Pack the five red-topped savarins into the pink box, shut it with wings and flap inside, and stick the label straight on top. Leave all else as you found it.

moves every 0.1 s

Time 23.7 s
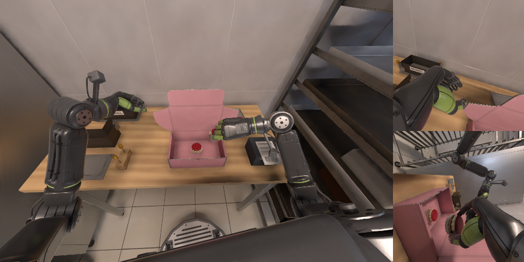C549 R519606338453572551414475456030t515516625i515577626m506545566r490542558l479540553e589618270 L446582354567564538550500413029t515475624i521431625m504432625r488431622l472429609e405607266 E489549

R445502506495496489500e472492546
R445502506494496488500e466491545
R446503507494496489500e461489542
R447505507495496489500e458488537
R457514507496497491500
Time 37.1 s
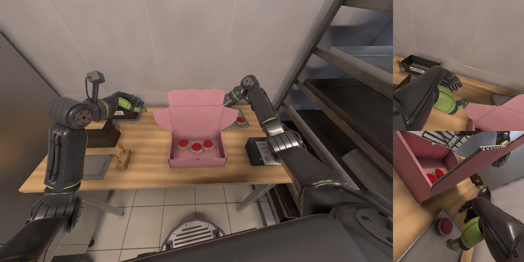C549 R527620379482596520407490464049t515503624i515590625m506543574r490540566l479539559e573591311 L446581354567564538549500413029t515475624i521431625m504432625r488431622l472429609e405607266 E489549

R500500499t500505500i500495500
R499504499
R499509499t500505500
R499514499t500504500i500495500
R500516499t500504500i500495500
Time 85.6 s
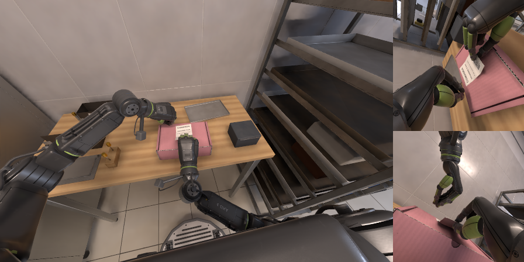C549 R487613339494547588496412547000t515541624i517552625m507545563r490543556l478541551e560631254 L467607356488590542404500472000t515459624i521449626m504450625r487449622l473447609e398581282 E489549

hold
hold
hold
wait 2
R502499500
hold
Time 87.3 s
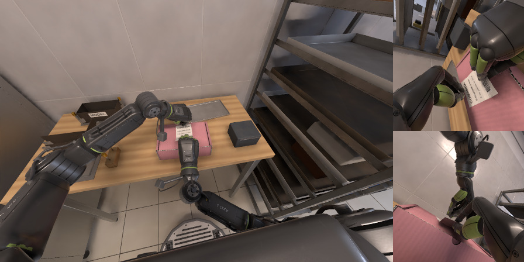C549 R487614339494547588496412547000t515541624i517552625m507545563r490543556l478541551e560631253 L483610358488590542404500472000t515459624i521449626m504450625r487449622l473447609e408583289 E489549

L507510500
L502510499e500502499
L501509499
L500507499
L500506499
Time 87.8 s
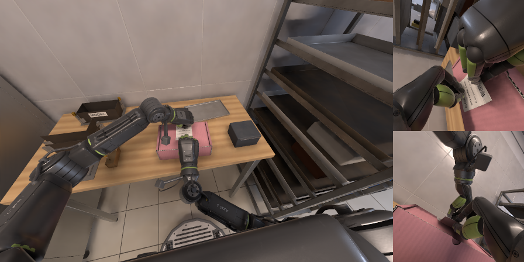C549 R487614339494547588496412547000t515541624i517552625m507545563r490543556l478541551e560631254 L485615358488590542404500472000t515459624i521449625m504450625r487449622l473447609e410585288 E489549

L500505499
L500505499t500497499
Li500501500
L499504499t501497499
hold
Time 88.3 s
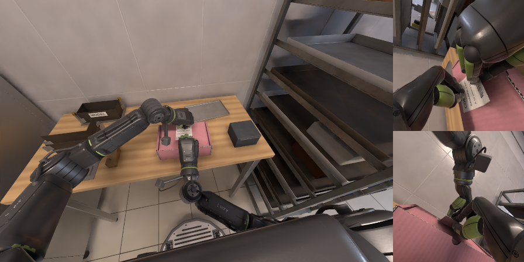C549 R487614339494547588496412547000t515541624i517552625m507545563r490543556l478541551e560631254 L485615358488590543404500473000t514460624i521451625m504450625r487449622l473447609e409585288 E489549

Rt501506498i501492497
R500498500t500502499i500497499 L499505499
R500497500t500499500i500501500
R500497500t500497500i500503500 L499506499t501497498
R500497501t500495500i499505500
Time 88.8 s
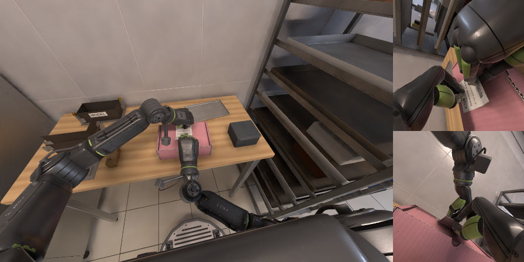C549 R487613339494547588496412547000t515539624i517553625m507545563r490543556l478541551e560631254 L485615358488590543404501473000t514460624i521451625m504450625r487449622l473447609e409585289 E489549

R500496502498500500500t500489501i498511500m500499505r500498504l500499501 Li501499500
R500496502495500500500t501488500i499509500m500499504r500499503l501498505
R500496502492500499500t500489500m500499508r500498507l500499504
R500497502491500499500m499500504r500500504l500499503
R500497502490500499500m499501504r500499503l500500502e494499510
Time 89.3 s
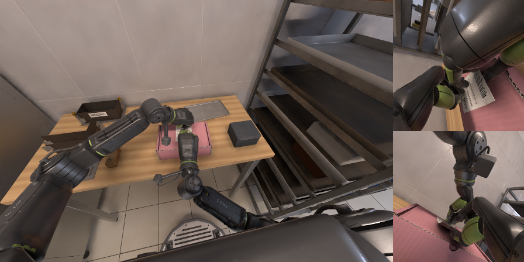C549 R487612340495558582496418558013t515525624i516563625m506544570r490541562l478540555e556631254 L485615359488590543404501473000t514460623i521451625m504450625r487449622l473447609e409585288 E489549

R500498501489500498500m500500502r500500502e497498517
R500498499490500498500t501500501m500500502r500500502l501500502
R500499497491500499500t501501501m500500502r500500502
R501498494493500499500t501502501m500500502r500500502l500500502e496500503
R501497490495500499500t500502500m500500502l500500502e500499505
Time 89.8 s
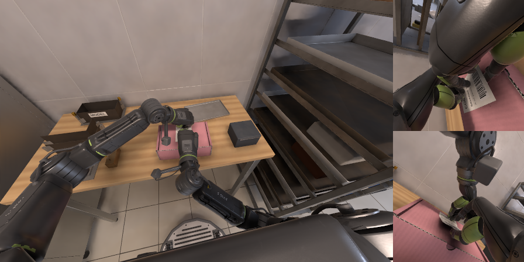C549 R487612339496570571494429570011t516528625i516563625m506544573r490541565l478540558e554630259 L485615358489590543404501473000t514460623i521451624m504450625r487449622l473447609e410585288 E489549

R501497488497500500500t500501500r500499501e503499505
R501497487t499500500r500499501e503499503 Lt501497499
R502497488499500500500t499501500e502500500 L498506500
R501498493
R501499497
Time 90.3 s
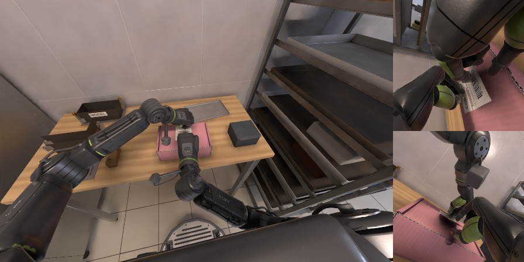C549 R488611335496572569494430572009t515530625i516563625m506544574r490540566l478539559e555630260 L485615358488590543404501473000t514461623i521452624m504450625r487449622l473447609e409585289 E489549

Rt500501500
hold
hold
hold
Lt500497499
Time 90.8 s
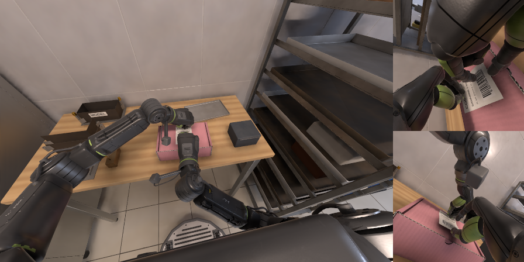C549 R488611334496572569494431572008t515530625i516563625m506544574r490540566l478539559e555630260 L485615358489590543404501473000t514461623i521452624m504450625r487449622l473447609e410585289 E489549

R499500500 Li501497501
hold
R500500500
hold
hold
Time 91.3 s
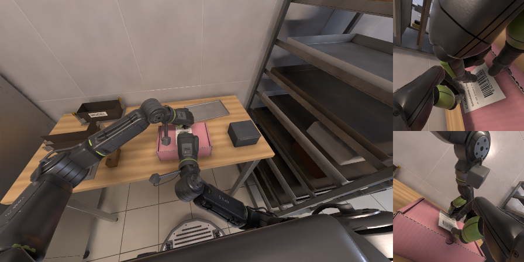C549 R487611334496572569494430572008t515530625i516563625m506544574r490540566l478539559e555630260 L485615358489590543404501473000t513461623i522452624m504450625r487449622l473447609e410585289 E489549

hold
R501499492 L498503499
R502499483 L498499499
R502499473 L498495500i500498501
R503499468 L498492502500499500500t501498499
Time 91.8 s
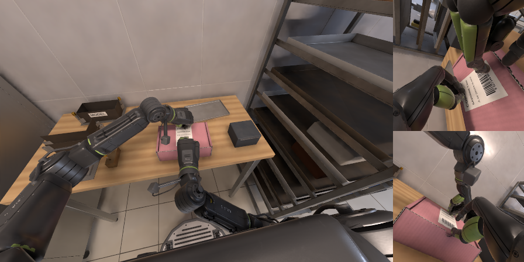C549 R488611326496572569494431572008t515530624i516563625m506544574r490540566l478539559e556631255 L484614358488590542404500472000t514460623i522449625m504450625r487449622l473447609e409585288 E489549

R503508470503499501500e515500482 L499494505t502489496i499506498m501503499
R503518476506498501500e525498487 L500500507t503479491i498511495m501506497
R503527486507497501500e528497492 L501505505t503479491i498512495
R502530496507497502500e525496497 L501507502t502489495i499506497m500504498
R500527504506498502500e516497503 L500507499t501499499i500502499m500501499
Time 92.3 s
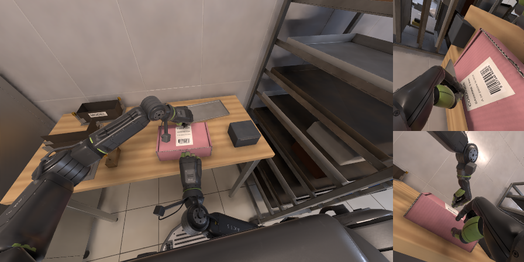C549 R489623318492563577493423563008t515530625i516563625m506544574r490540566l478539559e567630249 L484615361488590542404500472000t513456622i522451625m504450625r487449622l473447609e410585289 E489549

R499521509504499501500 L499507498t501503500i500499500m499500500
R499512511 L499508496i500498501
R499504510 L500507492
L500507486t501500500i501498501m501500500
L501507481
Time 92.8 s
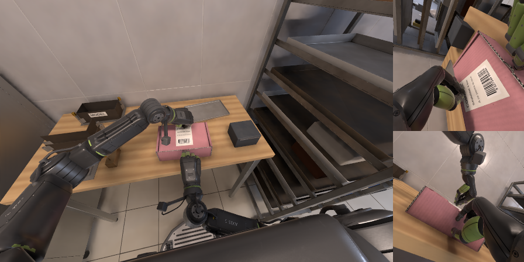C549 R488627323491562578493421561008t515530625i516563625m506544574r490540566l478539559e569630251 L484615358488589543404501472000t513460622i521451625m504450625r487449622l473447609e409585288 E489549

L501507478m501501500
L502507477
R500499500 L502507476
L502507477
L502507477
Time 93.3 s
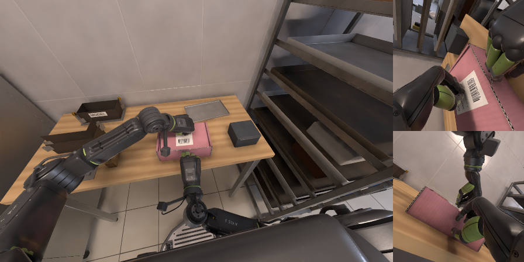C549 R488627323491562578493421561008t515530625i516563625m506544574r490540566l478539559e569630251 L486616348488589543404501472000t513460622i522452624m504451625r487449622l473447609e406588285 E489549

L502507476
L502506476
Ri499501501 L501506478
L501506481
L501506484
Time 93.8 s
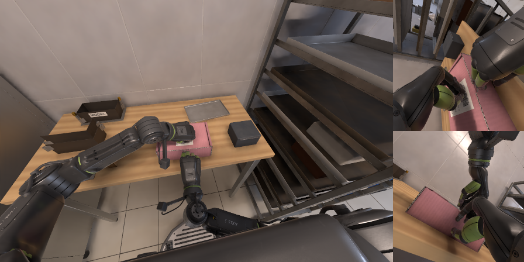C549 R488627323491562578493421561008t515530625i515562626m506544574r490540566l478539559e569630251 L487616338488589543404501472000t513460622i522452624m504451625r487449622l473447609e404590282 E489549

hold
L500505495
Ri500502500
hold
R501499498t500495500i499507500 L500504497i501497501l500499500
R501497492t500487500i499518499 L500498497t500506501i501490503m500493501r500493501l498494501
R504493486i499520499 L499491497t500517502i503479503m499479503r500483501l498487501
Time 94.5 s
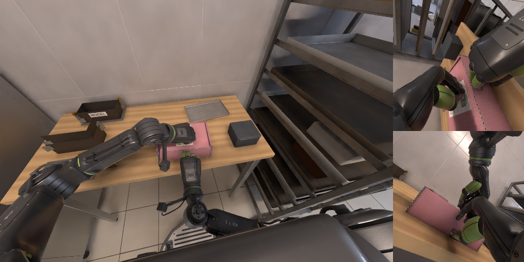C549 R489627322491562578493421561016t515526625i515569625m506544574r490540566l478539559e569630250 L487616336488590542404500472000t513461622i522450625m504450625r487448622l473446610e404590282 E489549

R515487485501499501500i500511500 L494479498500498499500t500525501i501474502m500478500r500480500l499478500
R529482488503497502500i500500501 L486471499500496496500i500481500r500480499l501481499
R539479496504496503500e548483503 L472472499501494492500t501511500i498488498m500489498r500488499l501487499
R545478504504496504500t500499500e554476509 L459477499501491489500l501494499
R546479508504496504500e557470511 L451481499501489487500m500496500
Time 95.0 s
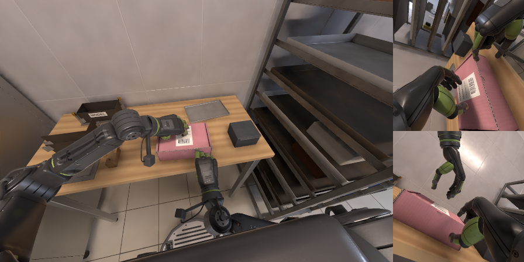C549 R504618318485557580493418557029t515517625i515578626m506544574r490540566l478539559e588623250 L475604336494591542408511463047t514485624i522423626m504424625r487423622l472422609e393586276 E489549

R546479509504496503500 L449482499501488486500t501499500
R546480510504496503500 L449482498501488486500i499500500
R544482510504496504500 L452483498500489487500
R537488509503496503500 L460486498500491490500i500501500
R528492507503497502500 L470489499501493492500t500499501i500501500
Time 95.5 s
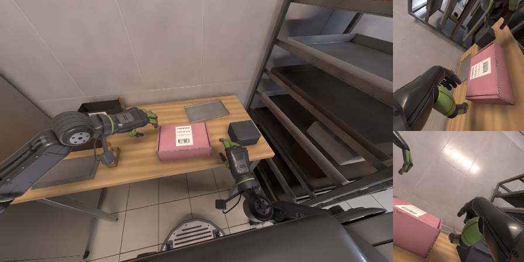C549 R527608324474551582494414551029t515517625i515577626m506544574r490540566l478539559e616599254 L450595336507590543422532446047t515484624i521422625m504423625r487423622l473421609e377582254 E489549

R515496504 L483494500i500501500
L494498500500498499500
R501499500
hold
hold
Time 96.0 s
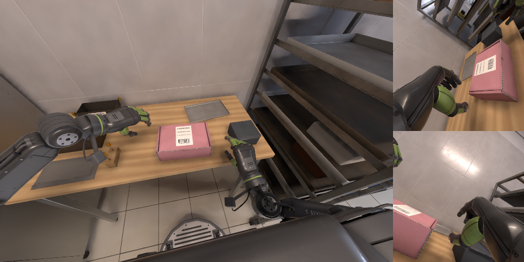C549 R531607325473549583494413549029t515517625i515577626m506544574r490540566l478539559e620594255 L446593336509589544426535443046t515483625i521423625m504423625r487423622l472421609e375580250 E489549

hold
L501500499
hold
L501500499
R500499498
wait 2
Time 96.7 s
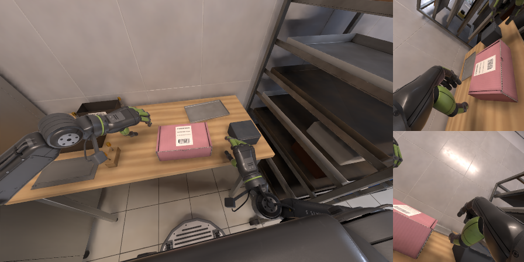C549 R531607325473549583494413549029t515517625i515577626m506544574r490540566l478539559e620594254 L447594336508589544426535443046t515483625i521423625m504423625r487423622l472421609e375581250 E489549

hold
hold
hold
hold
hold
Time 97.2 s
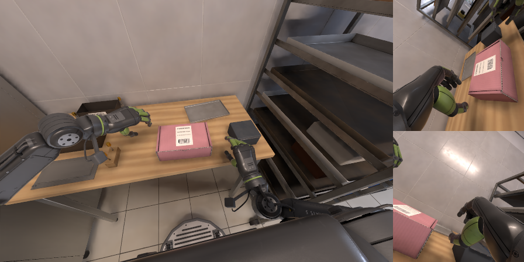C549 R531607325473549583494413549029t515517625i515577626m506544574r490540566l478539559e620594254 L447594336508589544426535443046t515483625i521423625m504423625r487423622l472421609e375581250 E489549

hold
hold
hold
hold
hold
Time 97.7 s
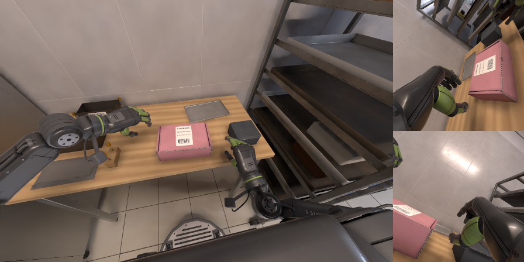C549 R531607325473549583494413549029t515517625i515577626m506544574r490540566l478539559e620594254 L447594336508589544426535443046t515483625i521423625m504423625r487423622l472421609e375581250 E489549

done
